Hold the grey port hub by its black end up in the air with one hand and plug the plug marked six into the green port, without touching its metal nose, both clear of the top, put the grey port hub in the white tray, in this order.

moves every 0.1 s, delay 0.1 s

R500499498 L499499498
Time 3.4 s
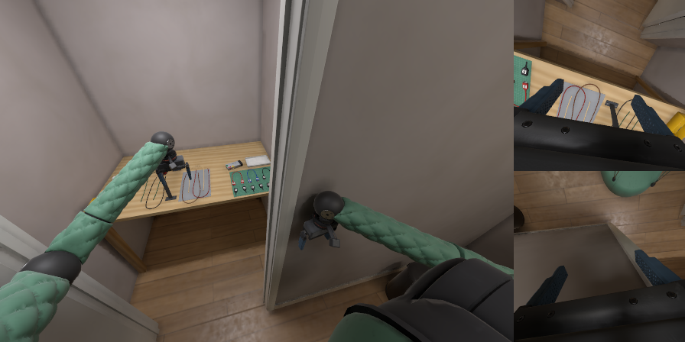C537 R555656339500600500406500465110e665624282 L402639411500600500406500465110e362622296

R496506496499499502500e501495506 L501502499500500498500e502497504
R490517491496498505500e504490507 L504508500499499496500e498494503
R483530485494497508500e499502498 L507515500498497493500e497493503
R478540480492496511500e492520485 L510521500498496491500e499496502
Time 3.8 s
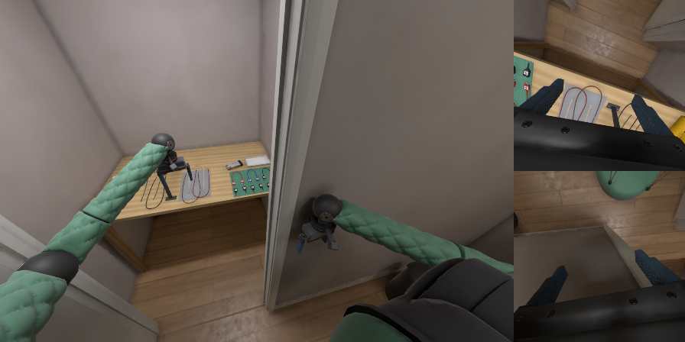C537 R552663336494600495407492463110e667622282 L404643411505600498407504464110e360620296

R474545477492496513500e487530477 L511523500498496490500e503502501
R472544476493496513500e485531475 L511523499497495489500
R471542476494497513500e483531475 L511522499497495489500
R470542476495498514500 L512523500497495490500
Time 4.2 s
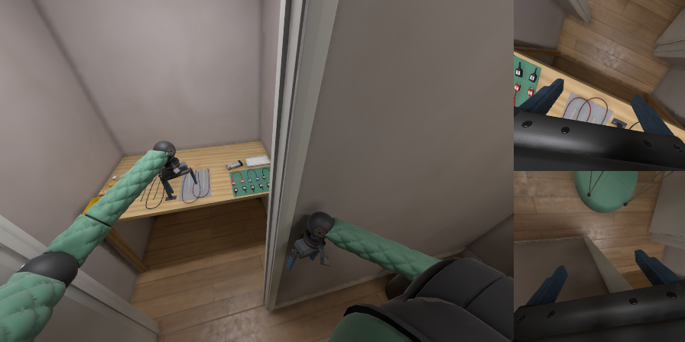C537 R540682327476596483413471460110e662634271 L409653411520598495411516457110e362623295

R468542477496499514500 L512524500497494490500
R466541478498500514500 L512523499496494490500
R464539479499501513500 L511522499496494490500
R462538480500502513500 L512522499495493491500
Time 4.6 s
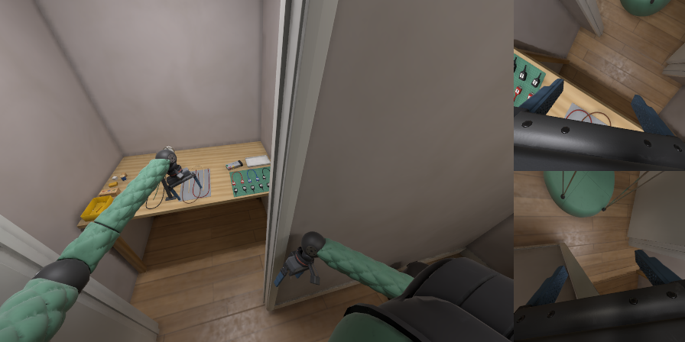C537 R528698319460589479420455461110e656642262 L413662412533594492417524450110e366629294

R461536484502503513500e471531470 L511521498495492492500
R458536486503504513500e467532469 L512522498494492491500
R455534491505504513500e464532472 L511520499494492492500
R453531496507505512500 L512519499494492493500
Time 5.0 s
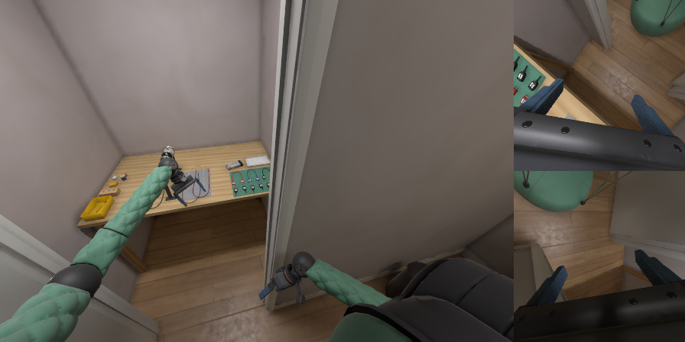C537 R509716313442580485429441462110e641657246 L419673412547588488428530437110e373636294

R451528502508506511500 L510518500493491494500
R450523509510507509500 L509516500492491495500
R448518517512507508500 L509515501491491497500
R450511524512507506500 L506512502492491498500
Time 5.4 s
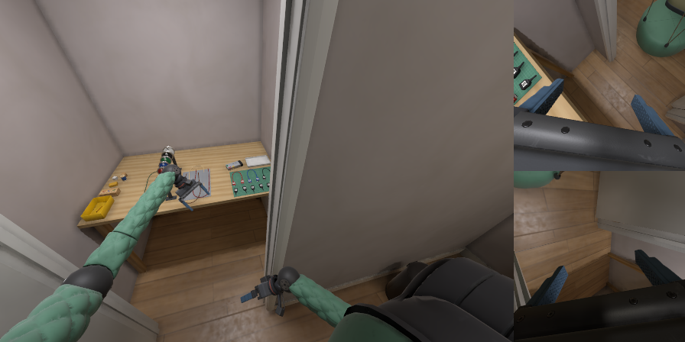C537 R488726317430572500434436460110e624669238 L423680413554583485439526425110e379639295

R451505530513507505500e447528496 L505508503492491500500
R454499535513507504500e447525500 L503507503492492501500
R458493539513506502500e450522506 L502503505492492502500
R461488543513505501500e450520512 L501502506492492504500
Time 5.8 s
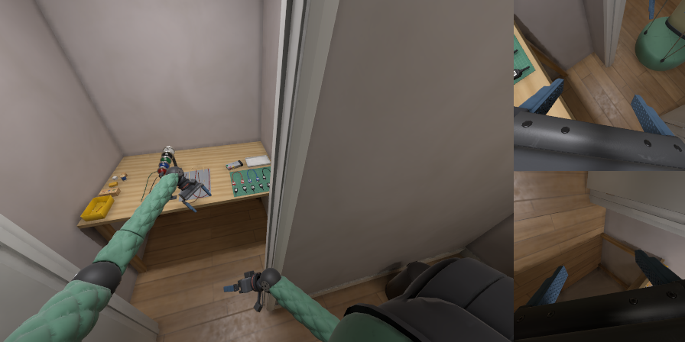C537 R469727331427566519434440455110e604679238 L425684415556581482449516416110e384639298

R464483544512505500500e451519515 L499500508493492505500
R468480544511505499500 L497498509494492505500
R470476545511505498500 L496497509494492506500
R473474544510505497500 L496496510494492507500
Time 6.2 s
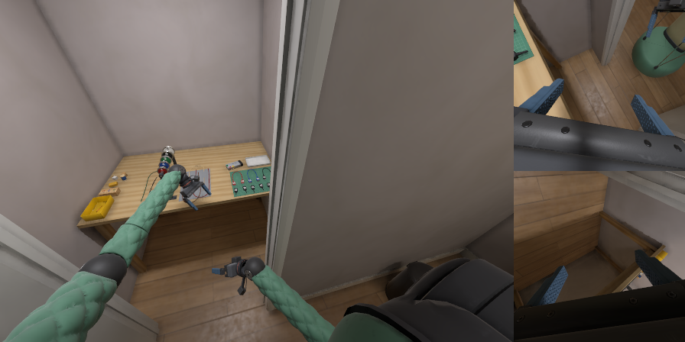C537 R456720350430562534430448450110e586686244 L424684418552583480458504409110e386635303

R476472544509505495500 L495496511494491507500
R479470543508505494500 L493495513494491507500
R482466543507505493500 L491495514495490508500
R486464542506506491500 L491493517496488509500
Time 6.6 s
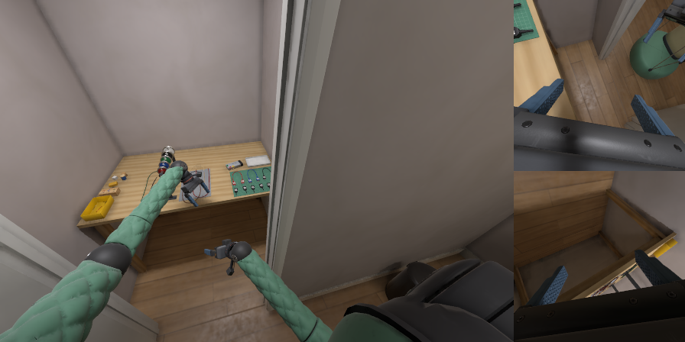C537 R446708368437563546423460450110e569689253 L422683424546586479471492405110e389629309

R491462539504507489500 L489494518496487510500
R495461536502508487500 L487493521496486510500
R501462529500510486500 L485494522497484510500
R508465521498511485500 L485495523498484510500
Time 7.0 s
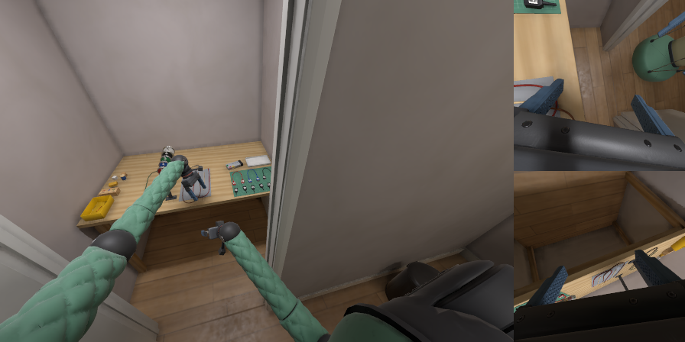C537 R444693383455571554412477458110e552689264 L416681433538591482493484402110e393622316

R511472510497510486500 L486496519499486508500
R511477504496508488500 L490497515500489506500
R508487499496506492500 L493498507500493504500
L498498502
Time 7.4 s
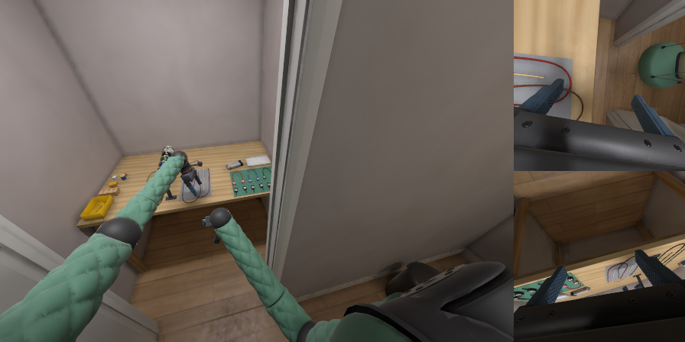C537 R448684386473579554406489469110e544688269 L412681440532594486510482402110e396616320

hold
hold
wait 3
R502498499 L501498498500499500500
hold
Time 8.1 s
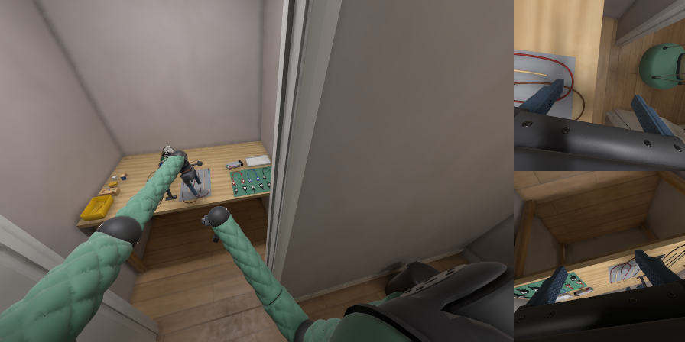C537 R449684386475580554405490470110e542687270 L411681440532594487511483402110e396616320

hold
hold
B501501500
B503502498
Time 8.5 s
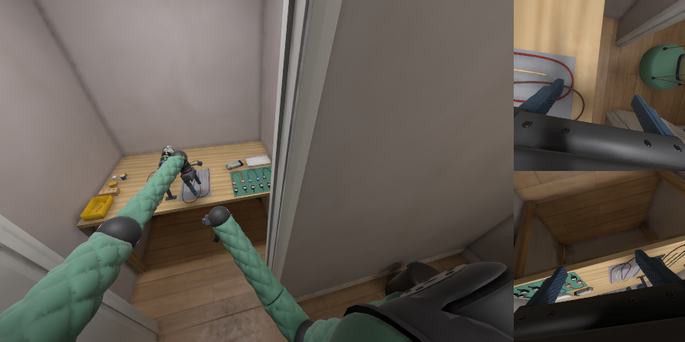C537 R449683386475580554405490470110e542687270 L411681440532594487512483402110e396616320

B507504496
B511507494
B514509493
B517511491
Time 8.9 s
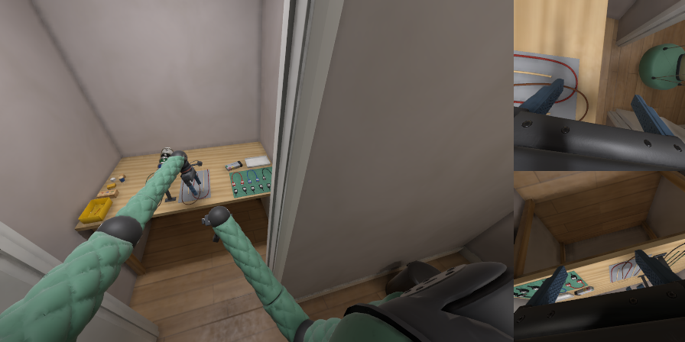C537 R449684387475580554405490470110e542687271 L411681441532594487512482402110e396615321

B520512489
B523514488
B526516487
B528517486
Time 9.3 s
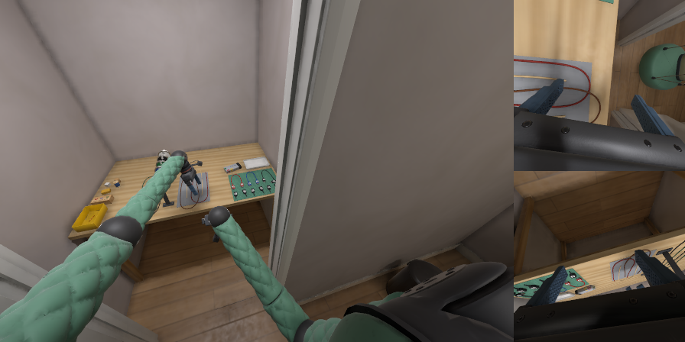C537 R449684386475580554405490470110e543687270 L411681441532594487512483402110e397616319

B530519484
B532520483
B533520483
B534520483
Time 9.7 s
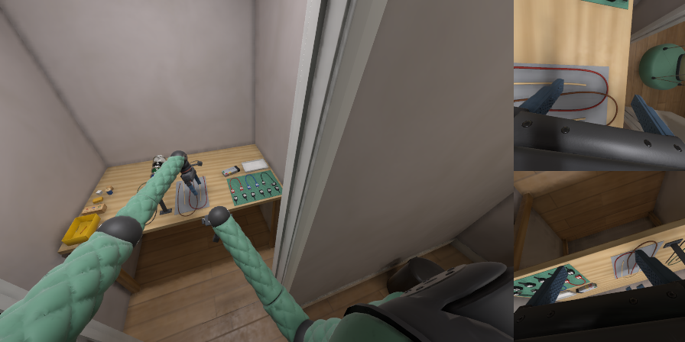C537 R449683386475580554405490470110e542687271 L411681441532594487512483402110e396616321

B533520483
B533521482
B534521482
B533520483
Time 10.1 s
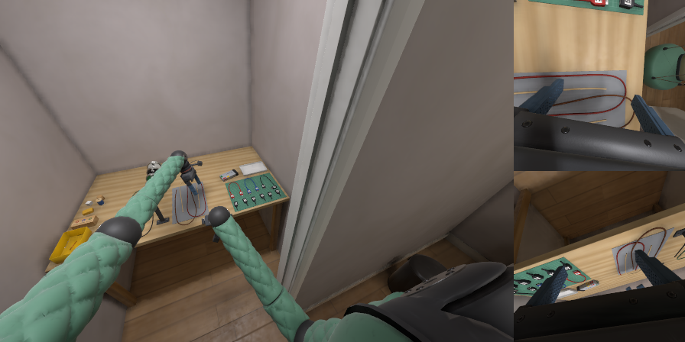C537 R449683386475580554405490470110e542687270 L411681440532594487512483402110e396616320

B531519484
L502497498 B529518485
B527516486
B525515487
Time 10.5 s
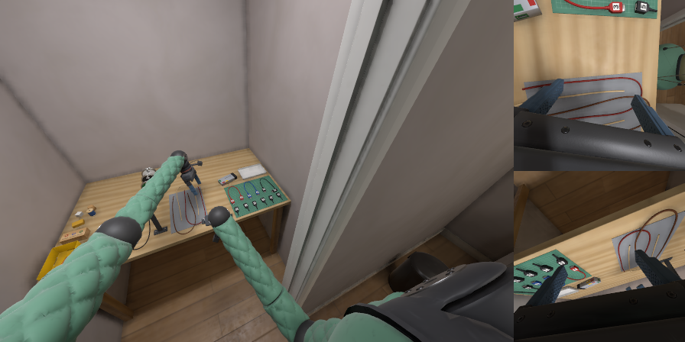C537 R449684386475580554405490470110e543687270 L412681440532594487512482402110e396616320

B522514488
B519512490
B516510492
B513508494
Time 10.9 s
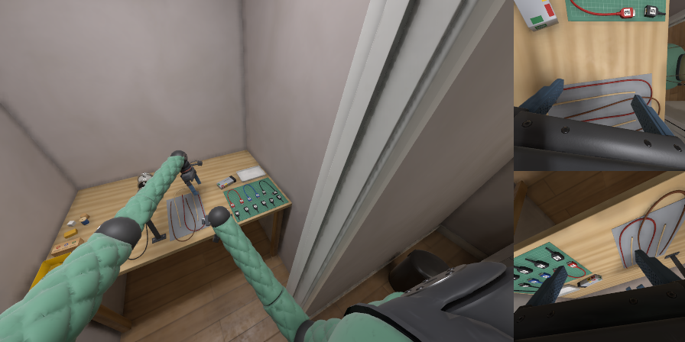C537 R449684386475580554405490470110e543687270 L412681440532594487512482402110e396616320

B509506495
B505503497
hold
B503502498
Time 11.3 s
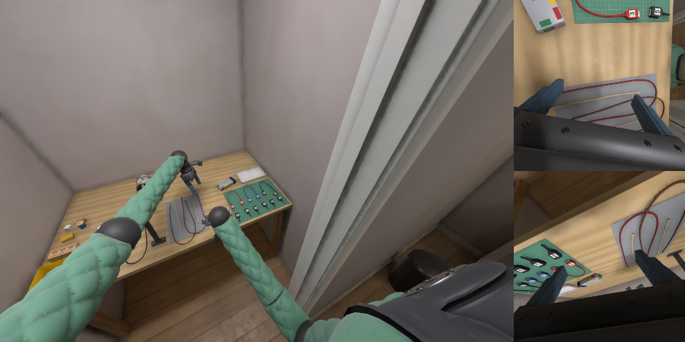C537 R449683386475580554405490470110e543687269 L412681440532594487512482402110e396616319

B506504494
B509507491
B513509488
B517512485
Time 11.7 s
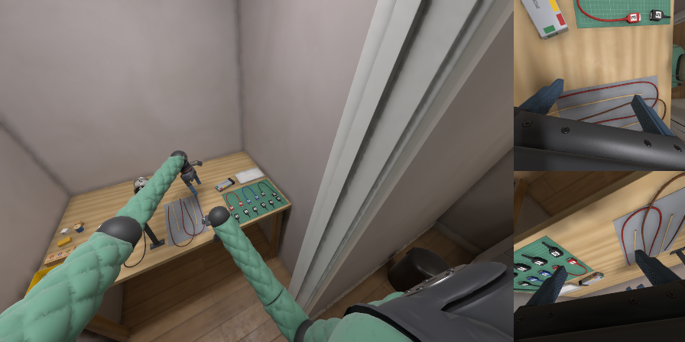C537 R448684387475580554405490470110e541687271 L411681441532594487512482402110e396616321

B520514482
B523516480
B526518477
B528519475
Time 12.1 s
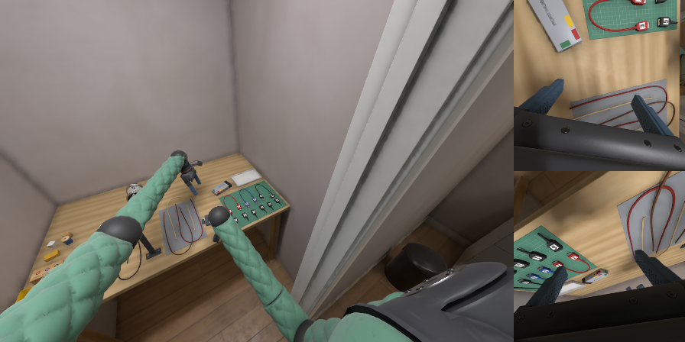C537 R449684386475580554405490470110e543687270 L411681440532594487512482402110e397616319

B530520473
B532522471
B532522470
B533522471
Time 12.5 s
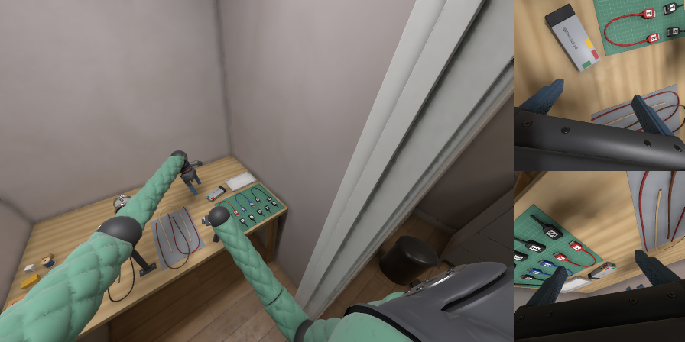C537 R449684386475580554405490470110e542687270 L411681440532594487512482402110e397616320

B534523471
B533523471
B532522470
B532521471
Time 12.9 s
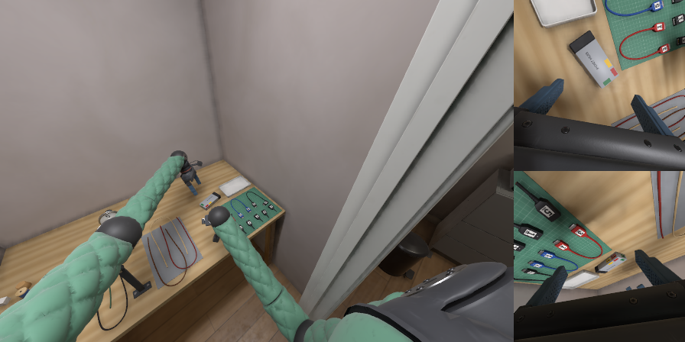C537 R447683387474580554405490470110e539688272 L410680441531594487512483402110e394616322

B530520474
B528519476
B524517478
L501496497 B522516479
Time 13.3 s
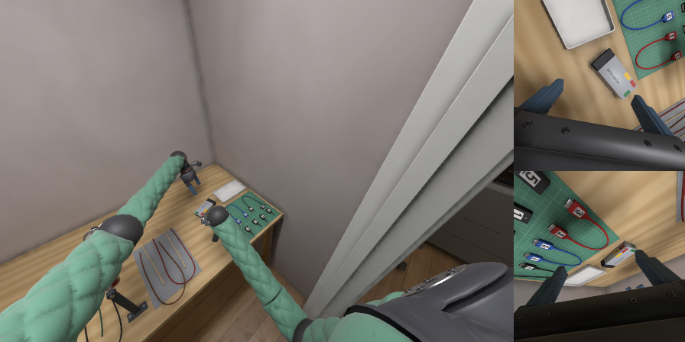C537 R447684387475580554405490470110e540687271 L410681441532594487512482402110e396615321

B519513482
B516511486
B513509489
B509507492
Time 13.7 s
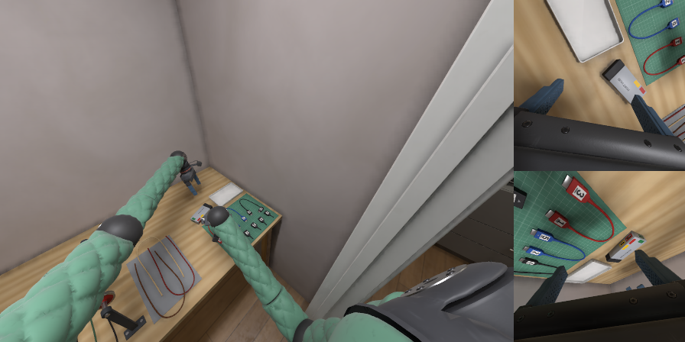C537 R447684387475580554405490470110e540687272 L409681441532594487512482402110e395615322

B505504495
hold
hold
hold
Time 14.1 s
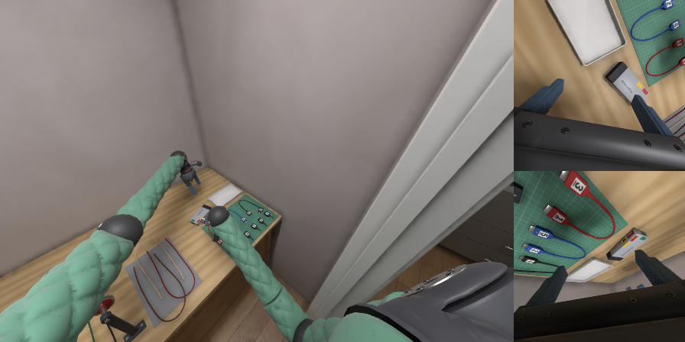C537 R448684388475580554405490470110e540688273 L410681442532594487512483402110e396615323

hold
L499500499
hold
hold
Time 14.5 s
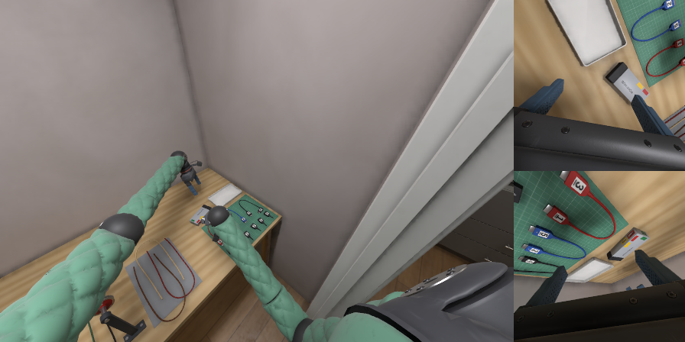C537 R447684388475580554405490470110e540687273 L410681442532594487512482402110e396614324

hold
R510502505497505500460 L502501496499495503476
R521505512495510500460 L505504495497490507500
R529507517493513500460 L508506494496487509500
R533507519492515499460 L509505494496485510500
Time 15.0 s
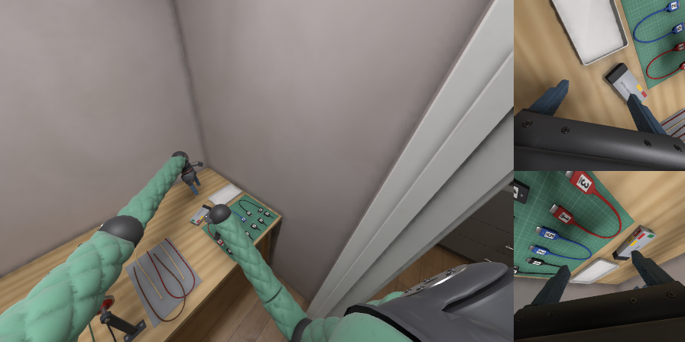C537 R453685391479583552403489480078e538687273 L411682441527596487522481404086e396617322

R534507519491515499468 L508506493496484511500
R534508519491515499500 L508506493496484511500
R535508519491516499500 L509506493496484511500
R533507519491516499500 L509506492496485511500
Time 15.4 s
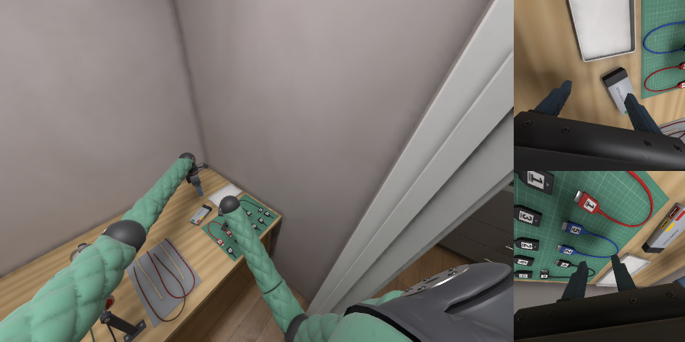C537 R468689400490589544401488503038e534686277 L415685439514598486547481414086e398621321

R533507518491516500500 L508506492496485511500
R534507519491516500500 L508506492496484511500
R533507519492515499500e496494521 L508504492496484511500
R534507519491516499500e497494523 L509505492496484511500
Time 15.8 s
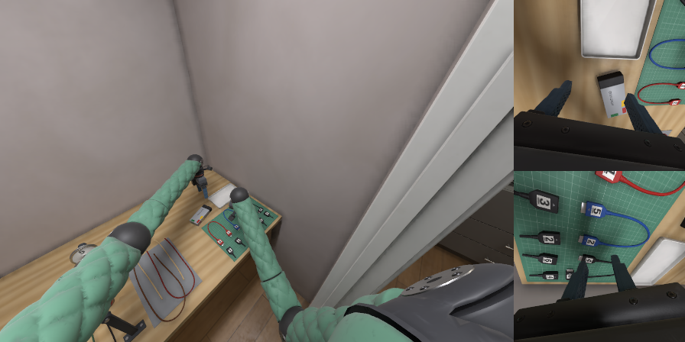C537 R480692407498594534404489524038e531685281 L418688437504598483565485425086e401622321

R535507519491516499500 L509505492496484511500
R533508518491516499500 L509505492496485511500
R531507518492515499500 L508505492495485510500
R530509517492514499500 L508508491496486509500
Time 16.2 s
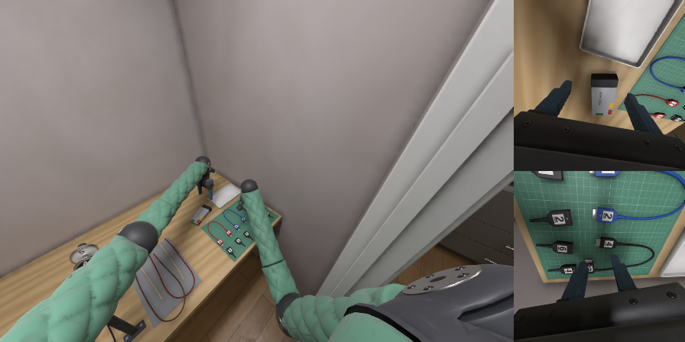C537 R496696416506598519413496549038e528681292 L422690433491597476584494445086e408622323

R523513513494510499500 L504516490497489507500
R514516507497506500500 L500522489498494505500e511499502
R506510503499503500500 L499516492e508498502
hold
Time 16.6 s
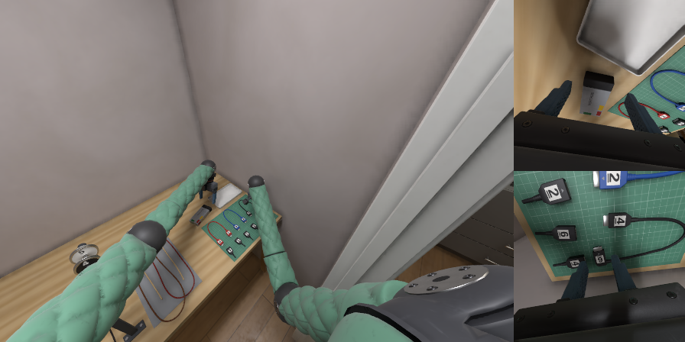C537 R505702421508599511420500560038e528680296 L424698430486594470590500457086e411624323

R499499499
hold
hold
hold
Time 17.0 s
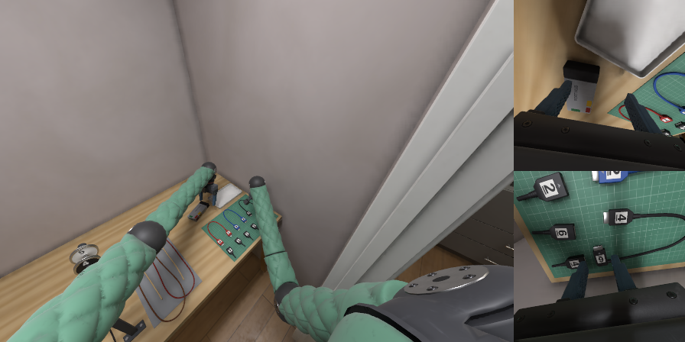C537 R505702421508599511420500560038e528680297 L424698430486594470590500457086e411624323

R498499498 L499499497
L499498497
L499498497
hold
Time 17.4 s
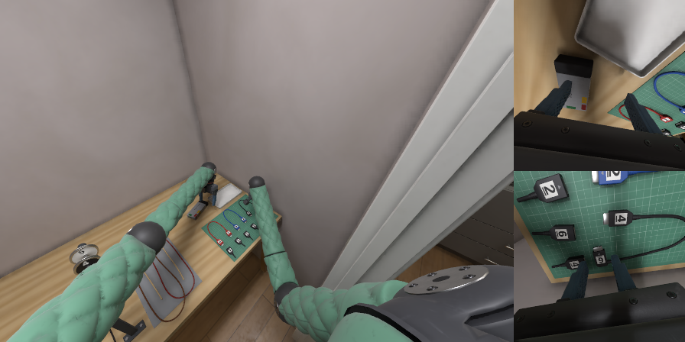C537 R504702421508599511420500560038e528680296 L424698429486595471590500457086e410624322

hold
hold
R499499498 B501500499
R498499496 B503501498
R498499493500499500500 B507502496
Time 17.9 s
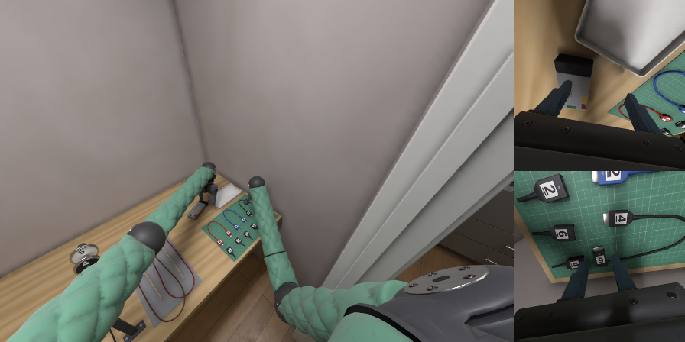C537 R504702421508599511420500560038e528680296 L423698429486595470590500457086e410624323

R497499491 B510503495
R497500490500498500500 B512503494
R497501490 B513503493
R499501490500499500500 B513503492
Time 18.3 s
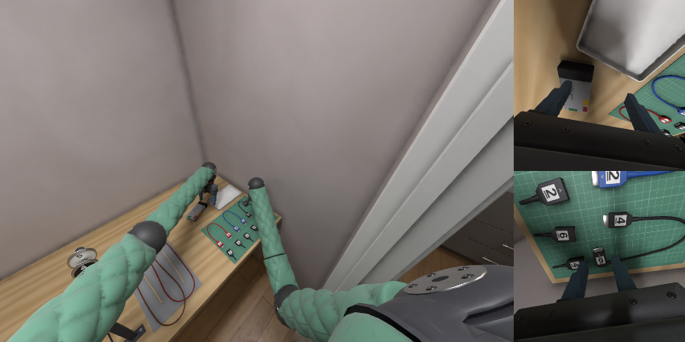C537 R504702418508599511419500558038e529681295 L424698430486595470590500457086e412624326

R498500491500499500500 B511502493
R498499492 B508502495
R499498494
hold
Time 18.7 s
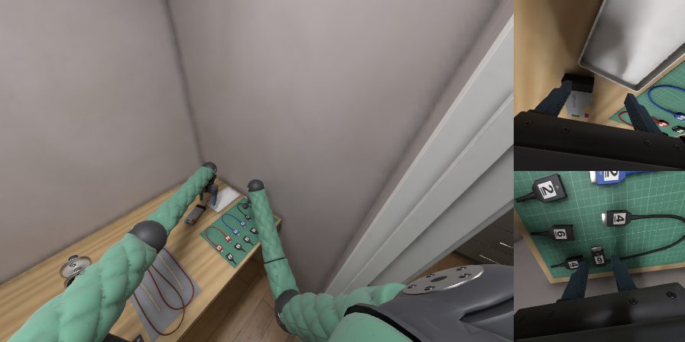C537 R503702415508599511418500558038e529682291 L424698430486594470590500457086e412624324

R500499498
hold
hold
hold
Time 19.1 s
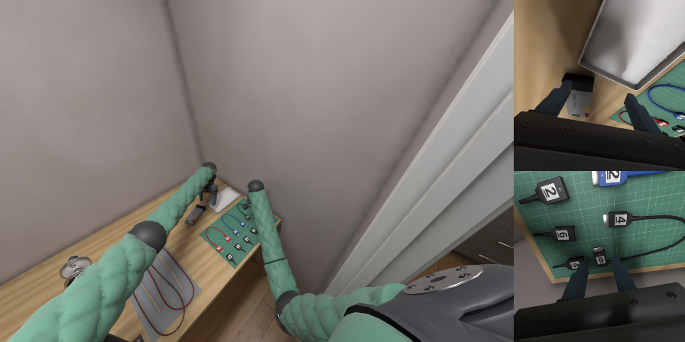C537 R503702415508599511418500558038e529682292 L424698430486595470590500457086e412624324

hold
hold
R501504500 L487500500500497500500
R502508501 L474502502500494500500
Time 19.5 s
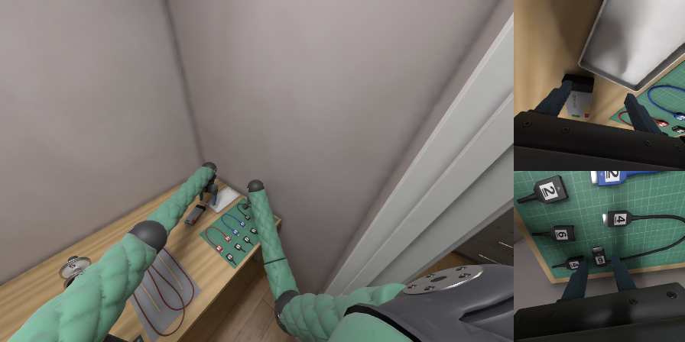C537 R503702415508599511418500558038e529682292 L424698430486595470590500457086e412623324

R502511502500501500500 L470508501501493500500
R501512502 L477515498501495500500
R501511501 L486520493
R501510500 L494521492500499500500
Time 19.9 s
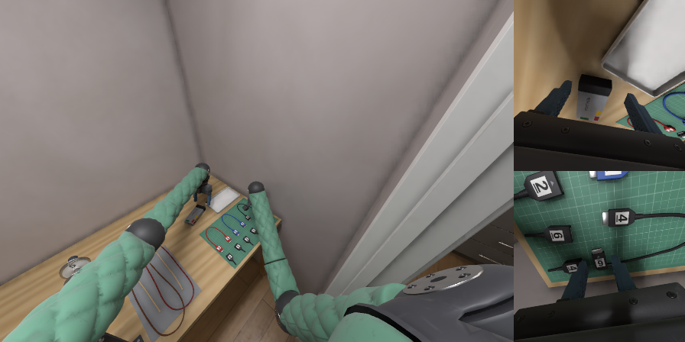C537 R504707416508599511419500558038e530682291 L413702431489595470594500465086e411622325

R501508500 L498519492
R501505500 L499513495
R500502500 L499506497
L499502498
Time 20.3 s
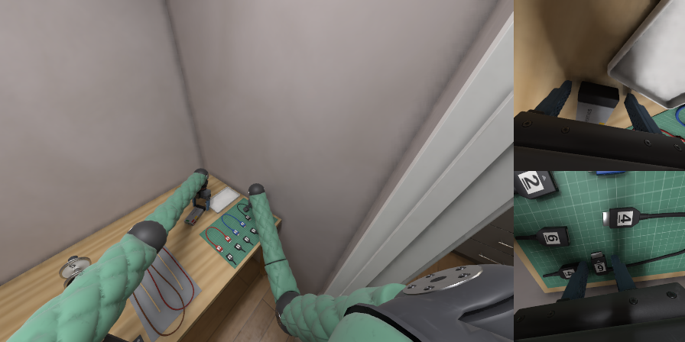C537 R504710416508599511419500558038e530682291 L412709428489595469594500466086e412624324

hold
hold
R500499499500500500462 L500499498500500500460
L500499498500500500460
L500499499500500500460
